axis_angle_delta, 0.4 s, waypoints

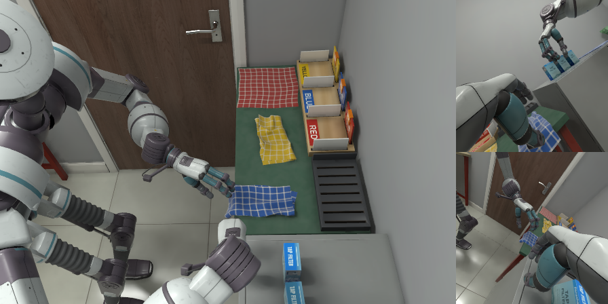R 613 -240 191, 1 0 -100, 0 100 0, 36, tips 21 30 153, 30 86 154, 6 86 155. L 552 13 85, 61 -29 -74, -66 33 -68, 84, tips 22 -6 154, 30 -110 155, 6 -110 155. Base. Camera 689 -648 1125, -8 62 -78, 100 3 -8

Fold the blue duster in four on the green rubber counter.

right position: 0.0 0.0 0.0; rotation: -0.96 0.26 0.07 0.1; gripper: 3.6; thumb: 0.0 0.0 0.0; index: 0.0 0.0 0.0
left position: -3.3 2.1 -3.2; rotation: -0.28 -0.76 0.58 21.9; thumb: 0.0 0.0 0.0; index: 0.0 0.0 0.0; middle: 0.0 0.0 0.0
base: 0.0 0.0 0.0
